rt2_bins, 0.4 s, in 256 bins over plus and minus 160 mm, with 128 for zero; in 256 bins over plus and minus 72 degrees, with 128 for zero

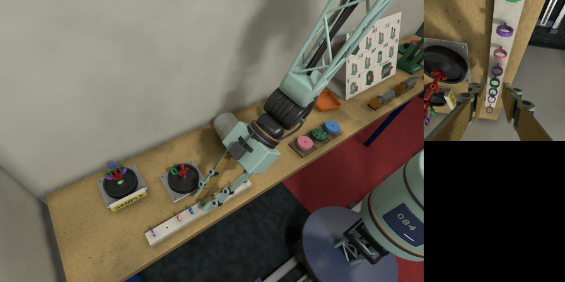R 680 -393 70, 65 0 -76, 0 100 0, 34. Camera 865 -146 718, -38 -50 -78, -84 54 5

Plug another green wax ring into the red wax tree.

0 133 128 118 129 128 128 206
